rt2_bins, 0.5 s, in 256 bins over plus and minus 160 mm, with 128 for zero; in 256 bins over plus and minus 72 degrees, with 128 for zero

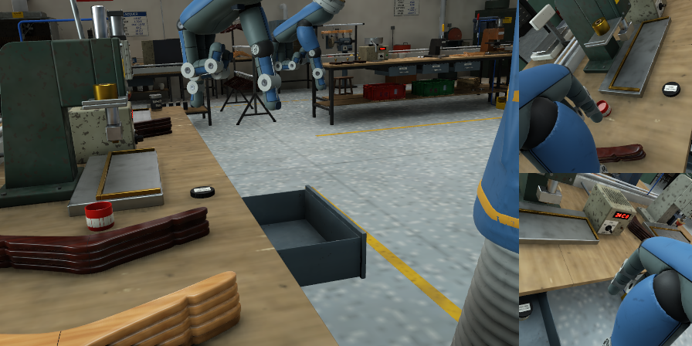R 689 -87 441, 1 1 -100, 100 -1 0, 95, tips 27 -10 198, 27 151 200, 11 70 120, -18 64 107. L 560 415 467, 0 0 -100, -100 -1 0, 94, tips 27 9 198, 26 -151 200, 11 -70 120, -19 -65 106. Camera 86 1095 563, 50 -82 -28, -86 -51 -5

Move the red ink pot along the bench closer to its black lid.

0 141 140 109 141 123 114 152 128 144 128 128 114 128 128 128 128 128 128 128 170 137 107 128 128 142 153 128 113 128 128 142 128 128 128 128 128 128 128
